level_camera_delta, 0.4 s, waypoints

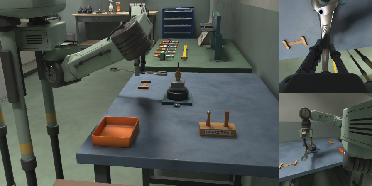R -11 315 1242, -1 100 1, -35 0 -94, 23. Base. Camera 1292, -1 32 95, 100 2 0

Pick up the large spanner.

R520500494499507499477 B500500500
